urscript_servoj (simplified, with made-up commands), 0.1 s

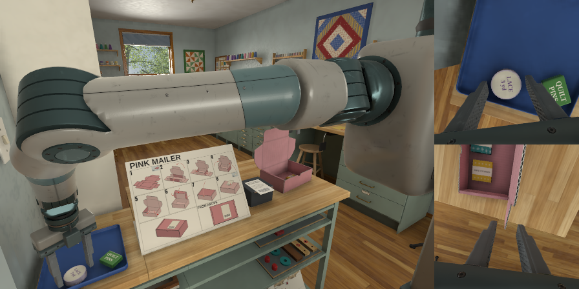R joints 80 32 -74 76 -100 99 -62, 715 -239 234, -2 -1 -100, 97 25 -2, 36. L joints 66 93 -106 79 -81 45 16, 343 799 28, 9 5 -99, 55 -84 0, 67. Torso joints 812. Base. Camera -245 599 544, 89 -34 -30, -37 -93 -1
right: servoj([1.4039, 0.5560, -1.2974, 1.3200, -1.7471, 1.7310, -1.0900])
right: rq_move(183)
left: servoj([1.1529, 1.6210, -1.8560, 1.3720, -1.4156, 0.7874, 0.2829])
left: rq_move(121)
set_torso([0.812])
set_base([0.000, 0.000, 0.0000])

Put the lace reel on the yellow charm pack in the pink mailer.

right: servoj([1.4038, 0.5568, -1.2973, 1.3216, -1.7470, 1.7312, -1.0893])
left: servoj([1.1375, 1.6040, -1.8698, 1.3533, -1.3971, 0.7604, 0.2641])
left: rq_move(127)
